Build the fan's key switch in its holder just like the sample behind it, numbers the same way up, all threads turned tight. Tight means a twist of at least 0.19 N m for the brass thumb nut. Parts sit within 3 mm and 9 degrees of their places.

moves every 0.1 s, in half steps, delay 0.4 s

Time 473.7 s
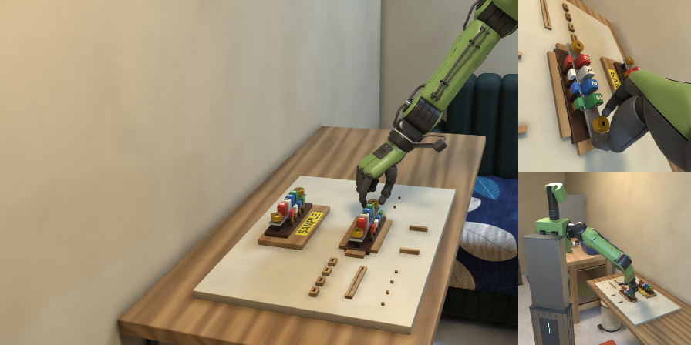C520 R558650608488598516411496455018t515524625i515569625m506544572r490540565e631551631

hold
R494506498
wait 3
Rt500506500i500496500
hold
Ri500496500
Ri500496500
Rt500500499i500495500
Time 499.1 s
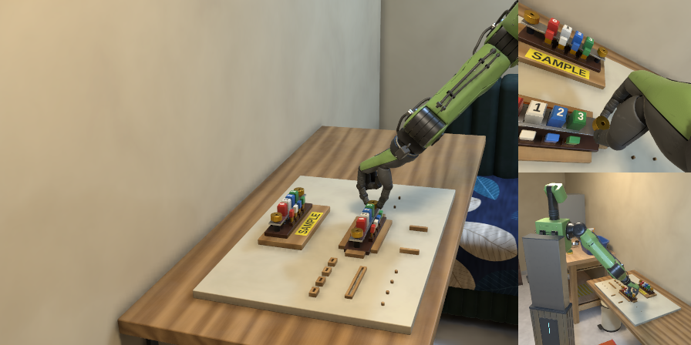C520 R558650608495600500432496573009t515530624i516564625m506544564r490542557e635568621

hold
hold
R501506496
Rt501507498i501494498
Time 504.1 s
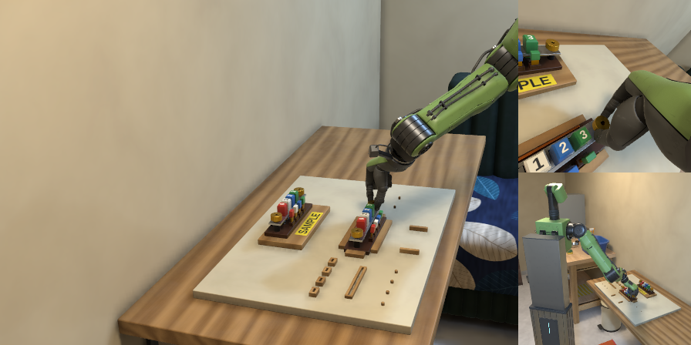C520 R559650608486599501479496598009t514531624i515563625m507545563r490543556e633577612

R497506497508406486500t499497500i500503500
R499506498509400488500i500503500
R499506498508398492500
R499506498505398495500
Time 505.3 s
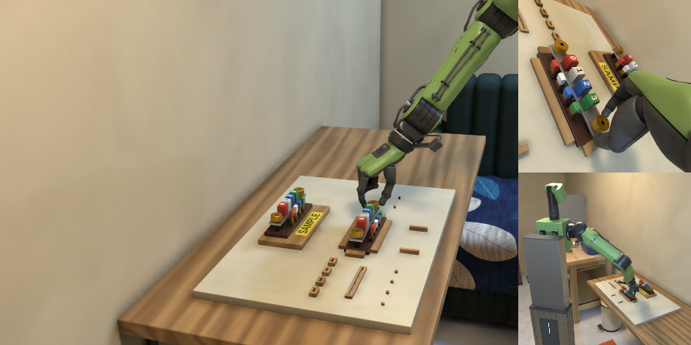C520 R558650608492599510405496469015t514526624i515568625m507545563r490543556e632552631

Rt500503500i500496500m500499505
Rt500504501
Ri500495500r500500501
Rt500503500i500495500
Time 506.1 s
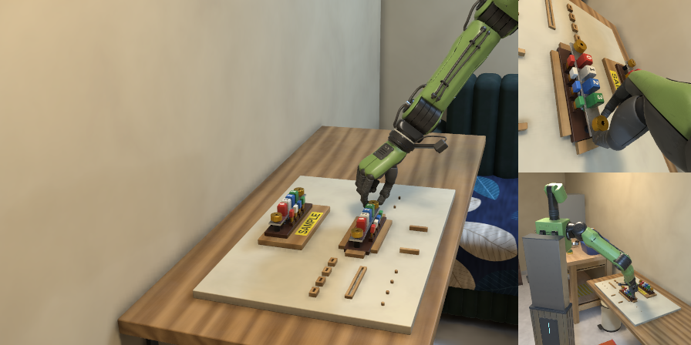C520 R558650608488598516411496455011t515528625i515565626m506543574r490540566e631551631

Rt501513496i502485496m500500497r500500497
Rt501513496i502485495m500500497
Rt501513496m500500497r500500497
Ri502486496m500500497r500500497
R496506499496506499500m500500497
R496506501483536493500m500500497r500500497
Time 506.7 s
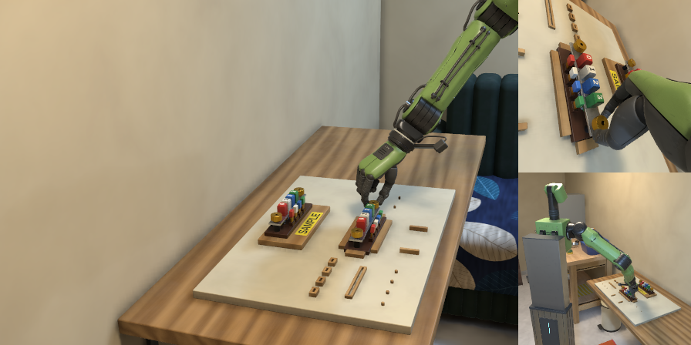C520 R558650608488598516411496455008t515530624i515563625m506543572r490540564e631551631

R493506502470570490500
R494506500473590493500m500500497r500501497
R496504499486598496500
R499504498496600501500m500500497r500501498
R499504498497602503500
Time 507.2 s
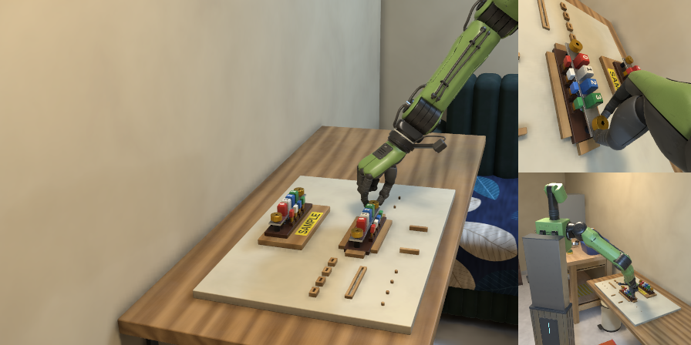C520 R558650608491599512406496465008t515530624i515563625m506543568r490540560e631551631

R501504498494602507500t504514496m500501498r500501499
R503506497491600512500
R503506497492598514500
R503506495494592515500
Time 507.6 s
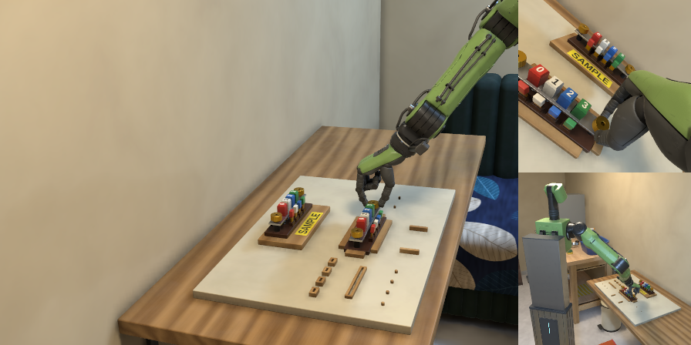C520 R558650608498600502406497534008t513530624i515563625m507544565r490541557e634559627

R502506494497558510500
R502506494
R501506496500504500500
R499506496
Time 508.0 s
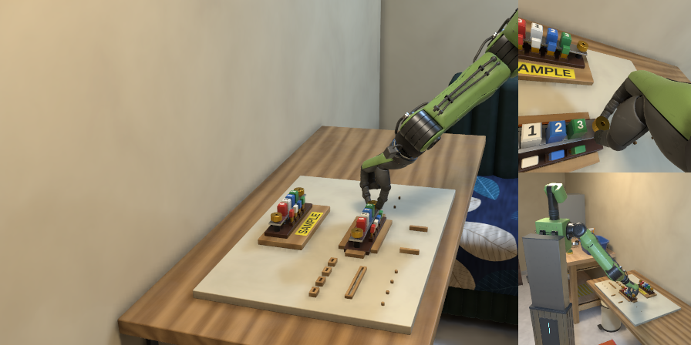C520 R559650608491600500454496589009t513529624i515562625m507544563r490542556e634572617

hold
Rt503510497i502490497r500501499
R499506496500498500500t501503499i500497499r500500499
R499506496501490498500t500499500i500501500r500499500
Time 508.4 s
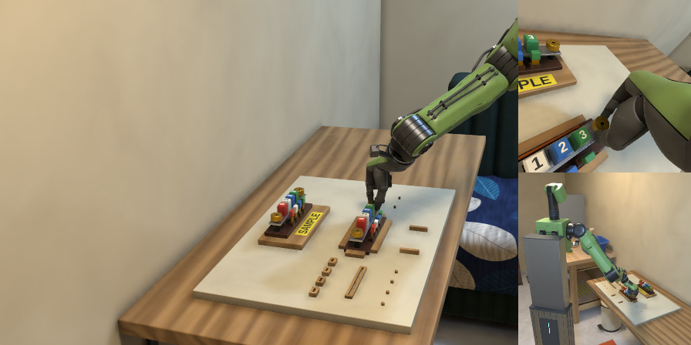C520 R559650608487599501479496598009t514530624i515563625m507545563r490542556e633577612

R499506496502458492500t500498500i500502500r500499501
R497506497505424489500t500497500i500503500r500500501
R497506497508406486500t500496500i500503500
R499506498510402486500
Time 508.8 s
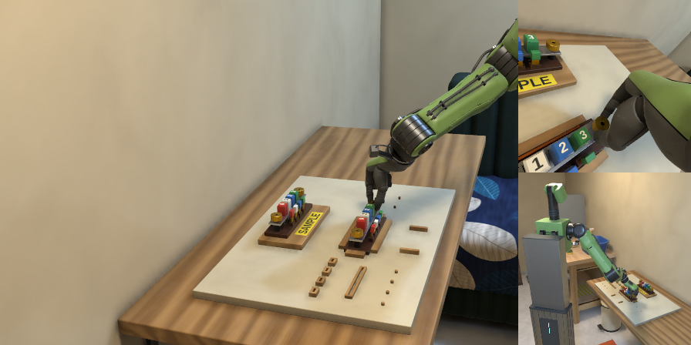C520 R559650608487599501478496597010t514529624i515564625m507545563r490543556e633577612

R501506498508400492500i500502500m500500501r500500501
R501506498503400495500m500499505r500499505
R501506498502400499500i500501500m500500506r500498506
R501504498506402502500t501500501m500500506r500498506
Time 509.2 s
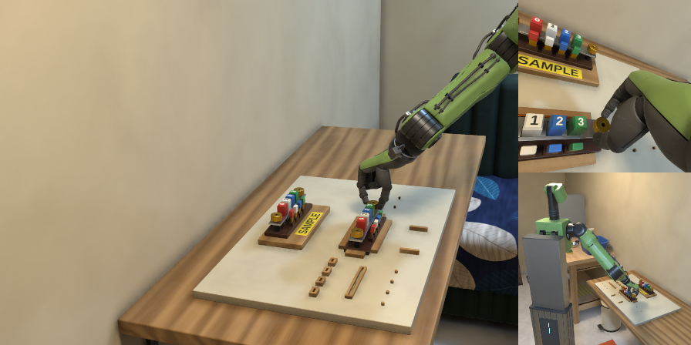C520 R558650608496600501429496570016t514525624i515567625m507545563r490542557e635569620

R501504498519404505500m500500505r500499504
R499504496531414508500m500499505r500500503
R497504495523448508500
R497504497510480503500
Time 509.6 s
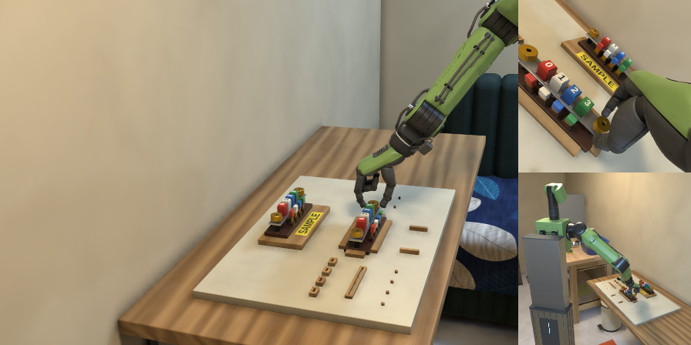C520 R558650608497600503400497504017t514524624i515569625m507544568r490541562e633556629

R497506497r500500501
hold
Rt500506500i500495500
hold
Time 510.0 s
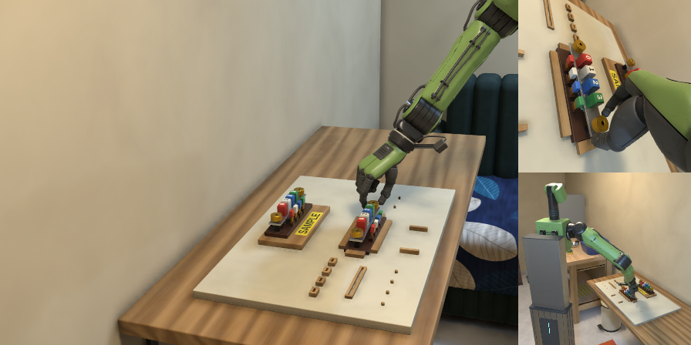C520 R558650608488598516411496455017t515524625i515569626m507543573r490540565e631551631

Rt500506500i500494500
Rt500501500i500498500
Rt501506498i501494498r500500499
Rt501512496i502488496m500500498r500500497
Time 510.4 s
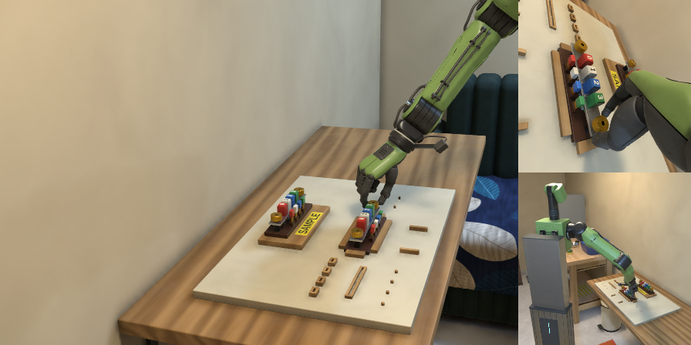C520 R559650608488598516411496454013t515527625i515567626m507543573r490540566e631551631

Rt501516495i502485495m500500497
Rm500500497r500500497
R496506499496506499500t501514496m500500497r500500497
R494506500481536493500m500500497
R493506502470570490500m500500497r500500497
R494506500475592493500
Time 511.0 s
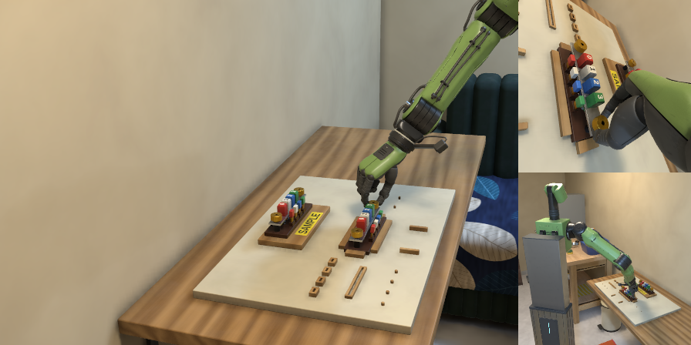C520 R558650608488598516411496455009t515530624i515564625m507543571r490540563e631551631

R496504499486598496500t503514496m500500497r500501497
R499504498496600501500t504513497i502488497m500500497r500501497
R499504498497600503500t504514496i502487496m500500497
R501504498494600507500m500501498r500501498
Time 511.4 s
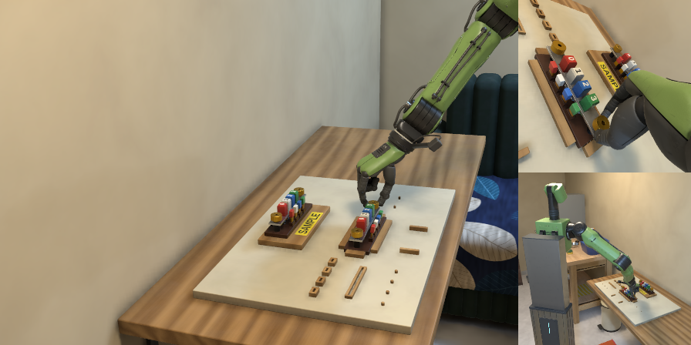C520 R558650608496600504401496488008t514530624i515564625m507543568r490540560e632552631

R502504499491600512500t505514496
R503504497492600514500m500501499r500501499
R503506495494592515500
R503506495497558510500
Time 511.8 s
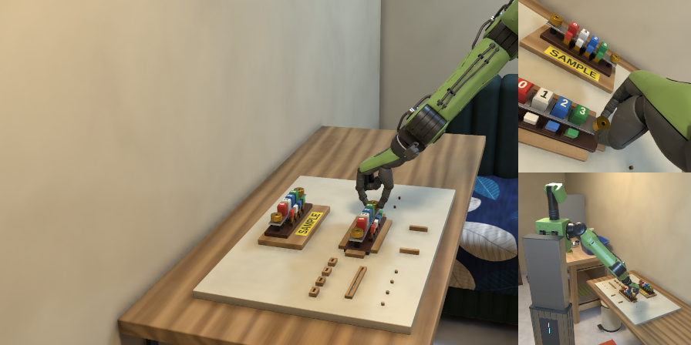C520 R558650608497600501419497559008t513530624i515564625m507543565r490541557e635563625

hold
R501504496500504500500t503511497i502489497
Rt503507498i501493498
Rt502506499i500495499r500500501
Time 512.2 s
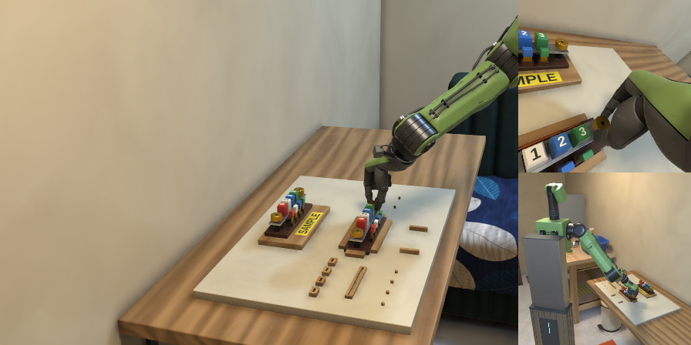C520 R559650608487599500475496597009t514531624i515564625m507544563r490543556e634575614

R499506496m499500501
Rr500500502
R501506496500498500500t501503499i501497499m500500501r500500501
Rt500499500i500499500m501500499r500500499
R499506498501476496500t500498500i500501500
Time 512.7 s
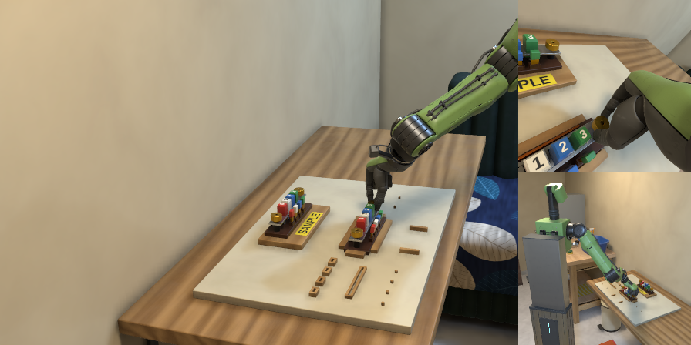C520 R559650608487599501479496598010t515530624i515564625m507544563r490543556e633577612

R497506497505440491500t500497500i500503500
R497506497508412486500t500497500i500504500
R499506498510404486500
R499506498509402490500i500501500
R501506496506400493500t500498500m499499505r500499504
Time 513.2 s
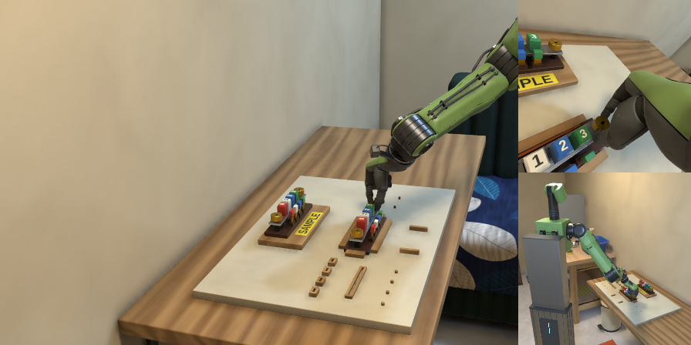C520 R559650608488599501472496596011t515528625i515565625m507544563r490543556e633576613

R501506496503400497500m499499506r500499505
R501506498502400501500m499500506r500499505
R500504500512402503500m500500503r500499505
R499504496527406507500i500501500m500500502r500499505
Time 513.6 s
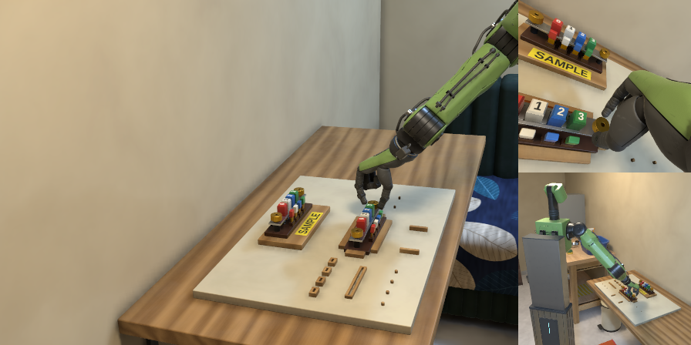C520 R558650608497600502418496557016t515526625i515569625m507544563r490543556e635564624

R498504493528428510500m500500502
R497504495517466507500m500501503
R496506499504492501500m500500502r500500501
Rm500500502
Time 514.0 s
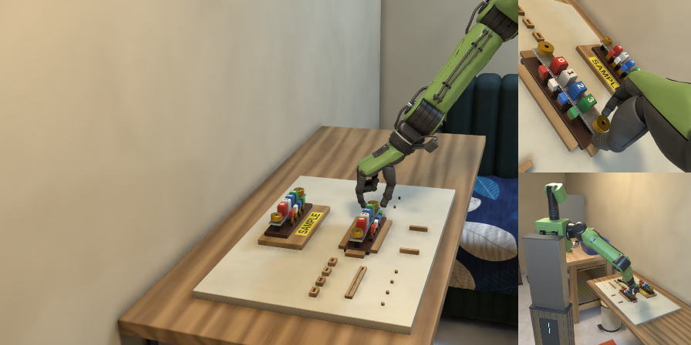C520 R559650608495600505401496486017t515524625i515569625m506543569r490541562e632552630

Rm500500502
Rt500506500i500495500
hold
Ri500495500
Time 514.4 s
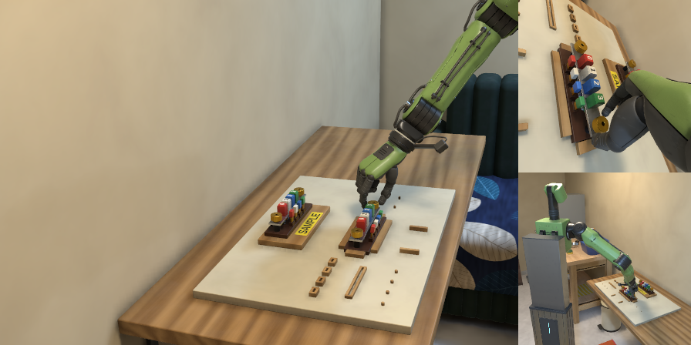C520 R558650608487598516411496454018t515524625i515570625m506544572r490540565e631551631

Ri500495500
Rt500504499i500496499
Rt501511497i501490497m500500498r500500498
Rt501517495i502485495m500500497r500500497
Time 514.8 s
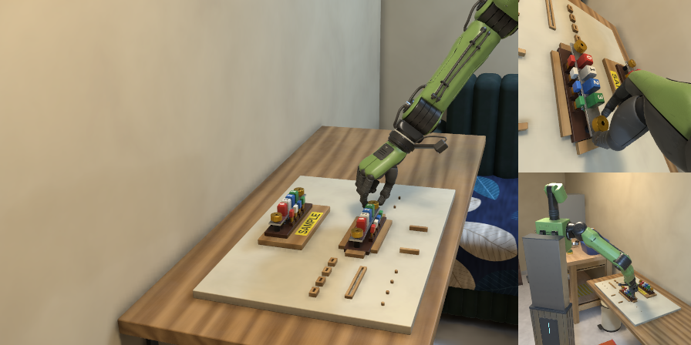C520 R558650608487598516411496454012t515528625i515567625m506544574r490540566e631551631

Rt502517495i503484495m500500497
Rt502517495i503483495m500500497r500500497
Rt501510497i501490497m500500497r500500497
R496506499491520495500i501490497m500500497
R496506501473556491500m500500497r500500497
R493506502470584490500m500500497
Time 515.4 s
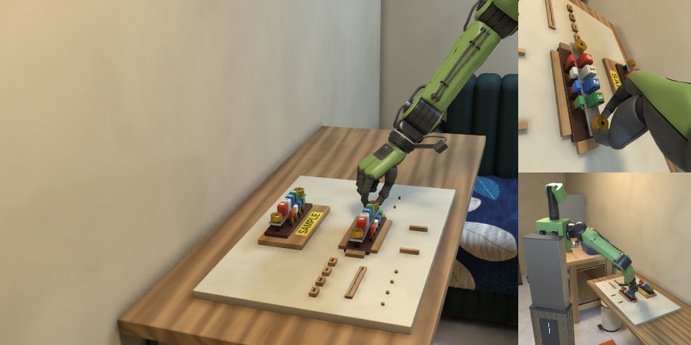C520 R558650608487598516411496455009t515530624i515564625m507544571r490540563e632551631

R496506501481598495500m500500497r500501497
R499504498492602498500t504513497i502488497m500500497
R499504498498602501500t504515496i502486496
R499506498499580504500t505517495i503484495m500501498r500501499
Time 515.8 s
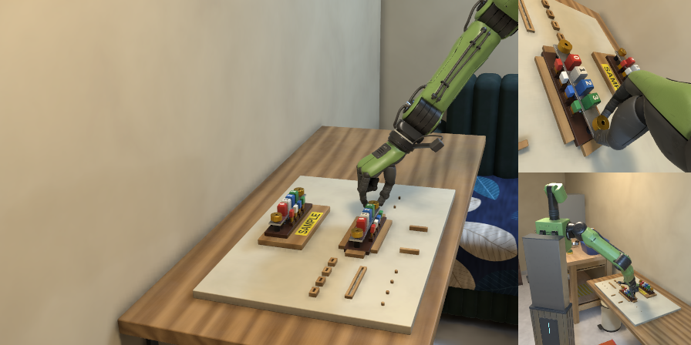C520 R559650608495600506402496481009t514530624i515564625m507544567r490541559e632552631

R499506496499540502500t505520494i503482494
Rt505522492i503481493r499501499
Rt506523492i503479492
Rr500501499
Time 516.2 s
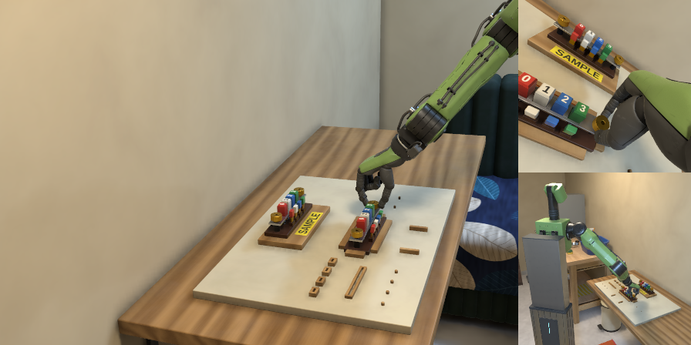C520 R559650608497600502414497551009t513530624i515564625m507544564r490541557e635561626

R501506498499510502500
R501506498497534503500
R501506496496552507500
R503506497494556509500
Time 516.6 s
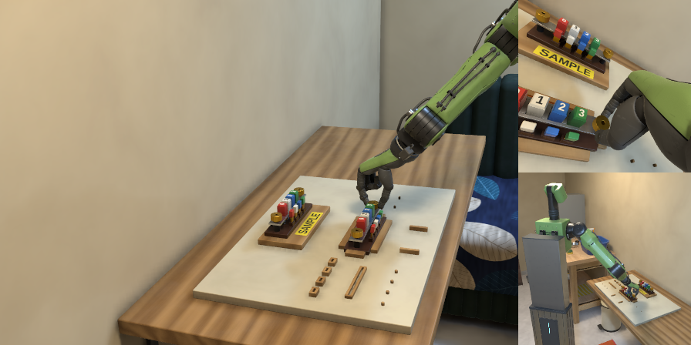C520 R559650608497600502420497560009t513530624i515563625m507545563r489543556e635565623

R503506497495556511500
R503506497495558511500
R503506495498546508500
Rt507516495i502487496
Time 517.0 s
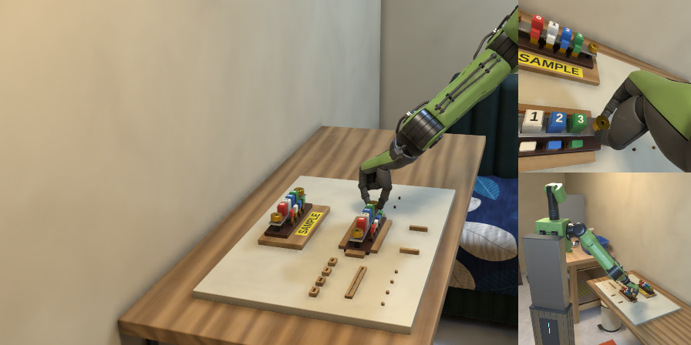C520 R559650608494600500439496579008t513531624i515563625m507545563r490543556e635569620

Rt507513497i502489497
Rt507516496i502486496
Rt506518495i502484495
Rt506520493i503481493
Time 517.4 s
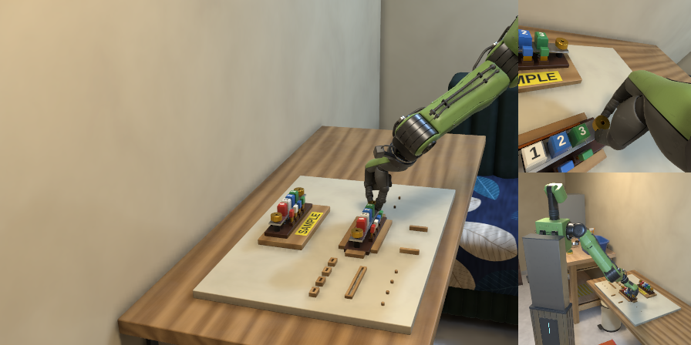C520 R559650608488599500471496596008t513531624i515563625m507545563r490543556e634575614

Rt505522492i503479493
R503506497
hold
R503506497500502500500
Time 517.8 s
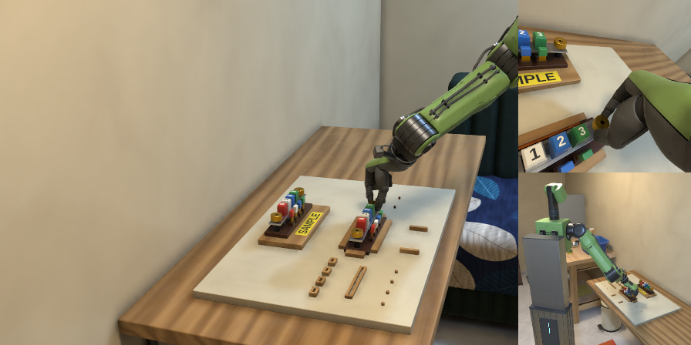C520 R559650608488599500471496596008t515531624i515564625m507545563r490543556e634576614

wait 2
R501506496500500500500t504517495i503484495
R501506496501490498500t502506499i501495499
R499504498504452493500t500499500i500501500
R495504497508412486500t500498500i500502500
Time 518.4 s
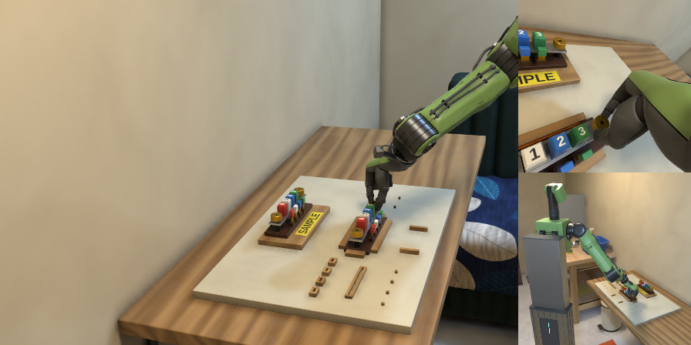C520 R559650608488599500471496596008t515531624i515563625m507545563r490543556e634576614

R495506497510392486500t499498500i499503500
R497506495509386490500t499497500i500503500
R499506498505388495500t500496500i500503500m500499505r500498504
R501506498502390499500m500499506r500497506
